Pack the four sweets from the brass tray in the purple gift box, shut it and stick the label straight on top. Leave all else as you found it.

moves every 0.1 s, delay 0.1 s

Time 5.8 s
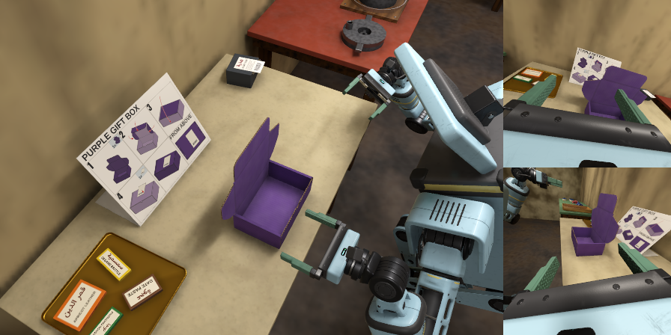C553 R589724484431514429430464561110e672779524 L527696354415509552551493586110e600757292

hold
R500498500 L500498500
R500493500e505490505 L501494500e496497503
R500488500e509482508 L501488500e494494505
R501483500e509476507 L501482500e494488505
R501479499e507474506 L500478500e494483503
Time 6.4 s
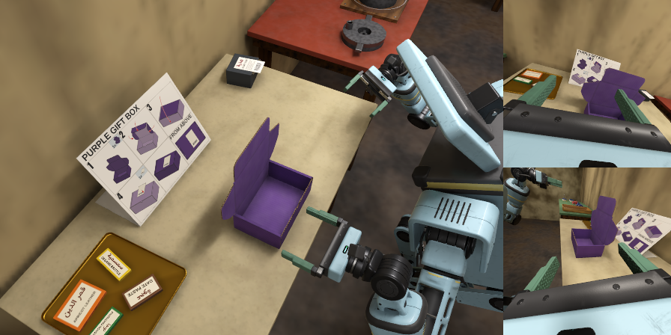C553 R589719484431514429430463561110e674774526 L528692354415508552551493586110e598755294

R500474500e504470507 L500474499500500500500e493478502
R500473500500500501500e503470507 L500474500e493478502
R500476500e504474505 L500477500e495480502
R500479500e503476503 L500479500e497482501
R500479500e502476502 L500479500e497481501
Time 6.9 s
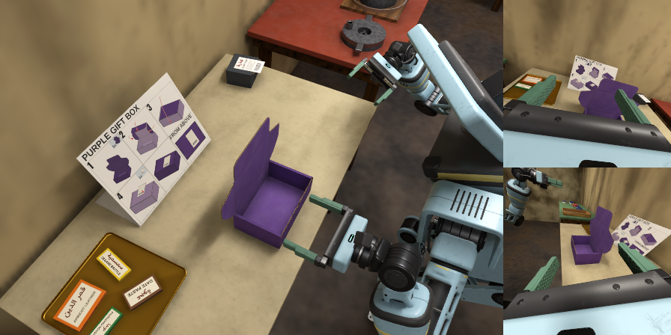C553 R590706484431513429430463561110e676759529 L528679354415508552551493586110e595744295

R500481500e503478501 L500480500e498483502
R500480500e504477501 L500479500500500501500e498482502
R500479500e503476502 L500479500e499482501
R501478500e503475502 L500479500e498481501
R501478500e503475501 L500479500e498480502
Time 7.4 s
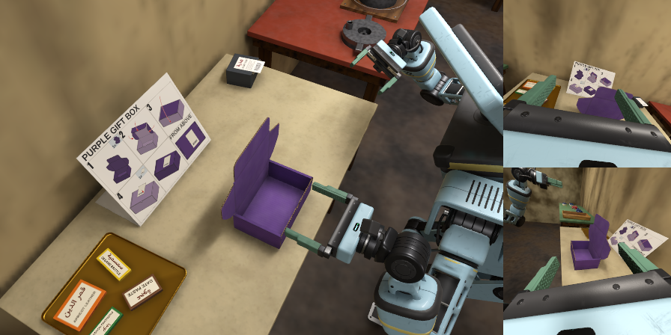C553 R590694484431513429430463561110e678746530 L528667354415507552551493586110e593733296

R500479500e504475500 L501479500e499481502
R500479500e505474500 L501479500e499481502
R500479500e505474501 L500478500e499480502
R500480501e506474500 L500479500e499481502
R500481500e506474499 L500481500e500482503
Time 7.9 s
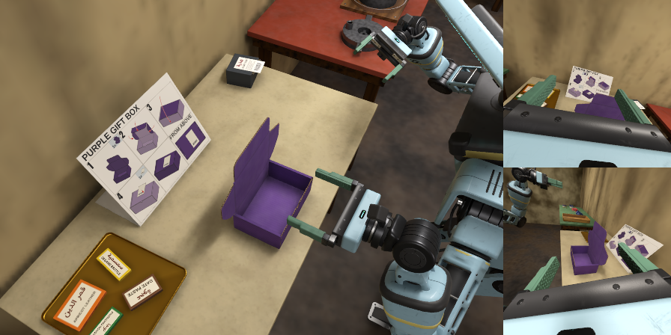C553 R590682484431513429430463561110e680732531 L528655354415507552551493586110e592722297

R500483500e507475498 L499484501e501484504
R499487501e510477497 L499488501500500499500e503487505
R499495501500500499500e509485498 L499495501e502493505
R499501501e505494500 L498500501e500499503
Le499501501
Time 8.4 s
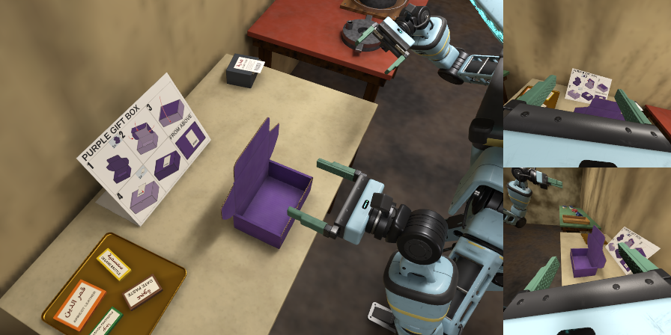C553 R589677484431514429430464561110e685720530 L528649354415508552551493586110e593715299

L500498499500500500500
hold
hold
hold
B500502499
B500504498
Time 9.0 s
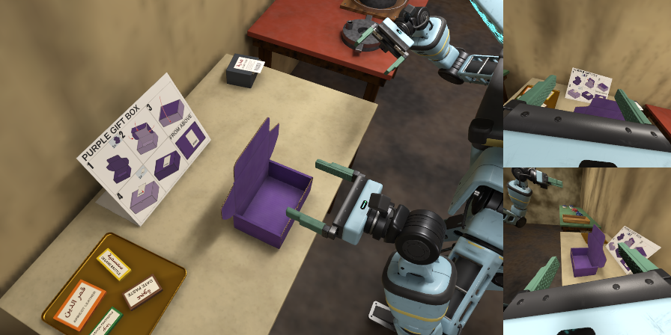C553 R589677484431514429430463561110e685720530 L527649354415509552551493586110e593715299

B500506497
B500509496
B500512495
B500514493
B499516492
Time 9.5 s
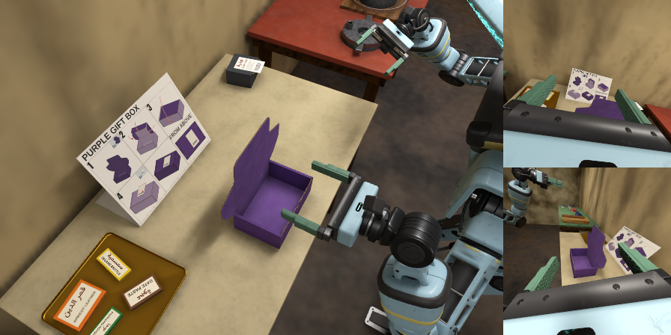C553 R588677482430514430431463562110e684720527 L525649353415509553552493585110e589715297

B499518491
L501499500 B500521490
B500523489
B500525489
B500526488
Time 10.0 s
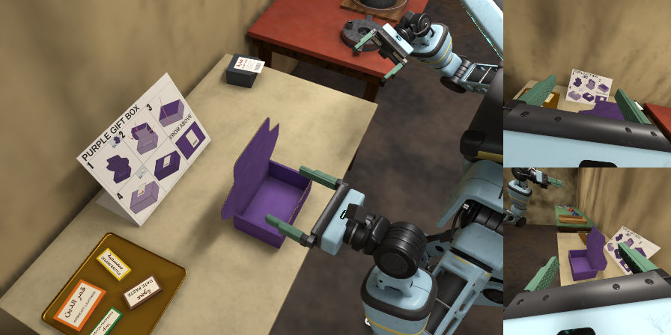C553 R586676477428514432433463564110e683720517 L517649349417509556555493583110e580715291

B500528486
L500500500 B500530485
B499532485
B499533484
B500535484
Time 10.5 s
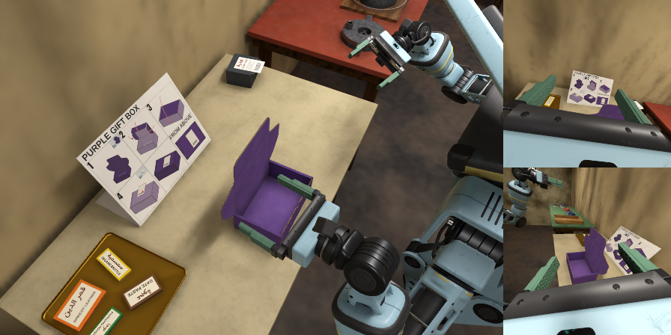C553 R581677468424514436436463568110e681720504 L506649345420509560560493580110e566715283

B500536483
B500536483
B500537482
B500539482
B500539481
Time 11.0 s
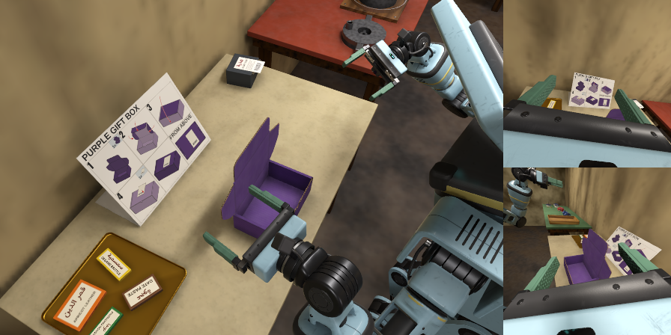C553 R574676458420514441441463572110e676720487 L492649340425509565565493576110e547715274

R499500499 B500539481
B500540481
B499540481
B499540481
B500540481
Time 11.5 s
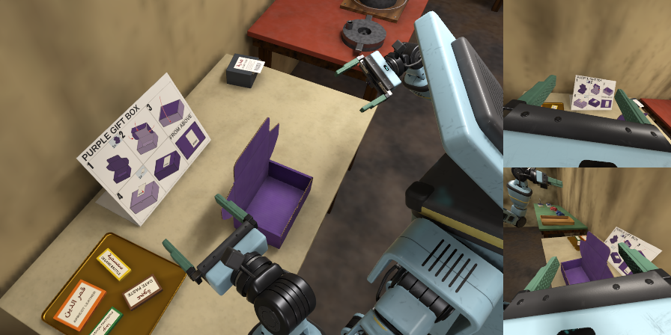C553 R567676447416514447446463576110e670720469 L475649335429509570570493571110e526715266

B500539481
B500539481
B500538482
B500537482
B500537482
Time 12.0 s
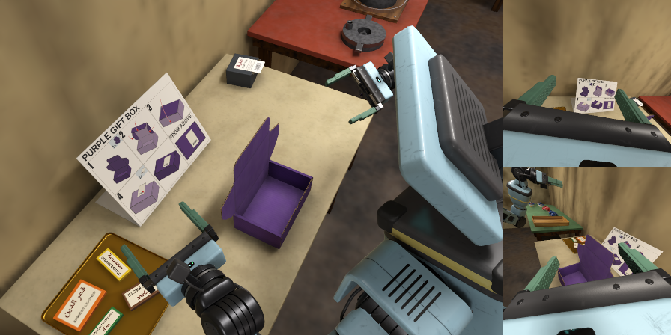C553 R558676437413514454452463580110e663720451 L459649332435509575575493566110e505715260

B500536483
B500534484
B499533485
B499531485
B500529486
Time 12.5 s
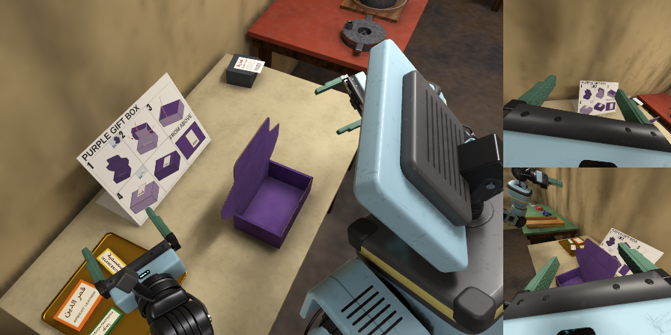C553 R550676429410514459457463583110e656720436 L444649330440509579579493561110e485715255

B500528487
B500526488
B500524488
B500522489
B499520490
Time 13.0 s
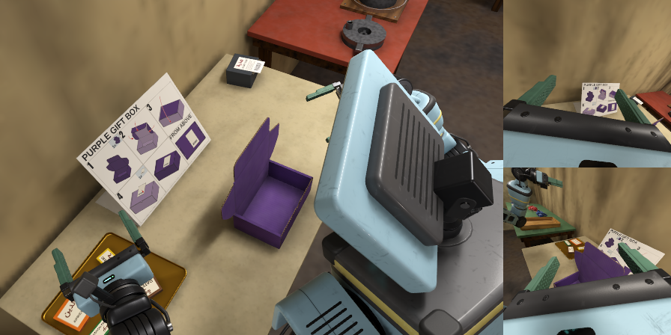C553 R543676422408514464461463585110e649720425 L433649329444509582582493557110e470715252

B499518492
B500516493
B500513494
B500511494
B500509496
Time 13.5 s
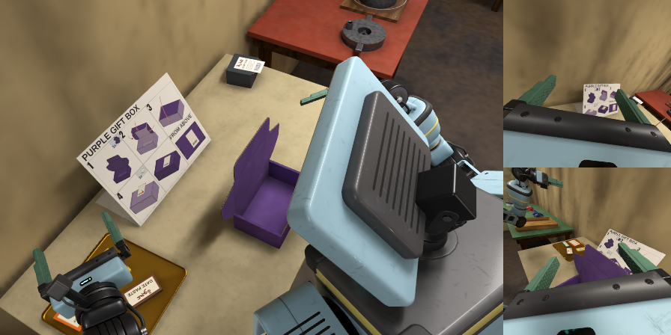C553 R539676419407514467464463586110e645720418 L426649329446509584584493554110e460715251

B500506497
B500503498
hold
hold
hold
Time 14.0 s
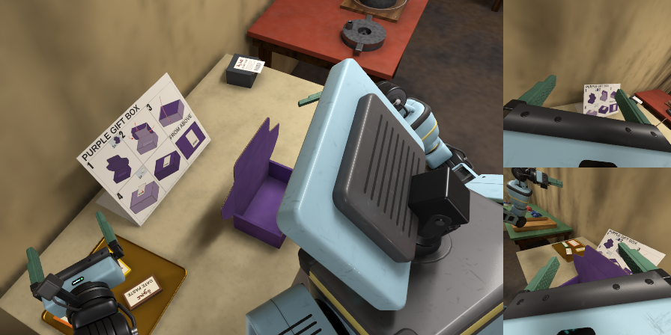C553 R538676418406514468465463586110e644720416 L423649329447509585584493553110e457715251

hold
L494516502495504500500
L489533505491508500500
L486542507488509499500
L485546507486510499500
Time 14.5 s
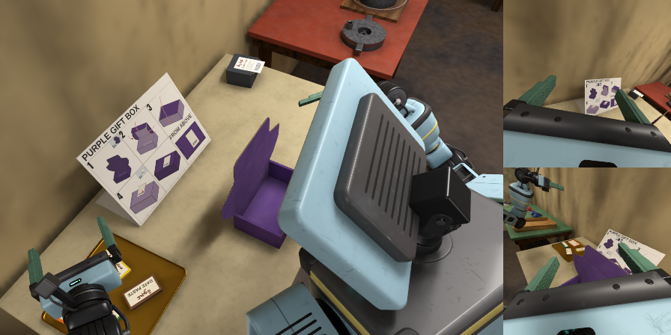C553 R538676418406514468465463586110e644720416 L421656330452514587587496549110e459717250

L484548507486511499500
L484548506486511499500
L485548506486511500500
L485548506486511500500
L484547506486511499500
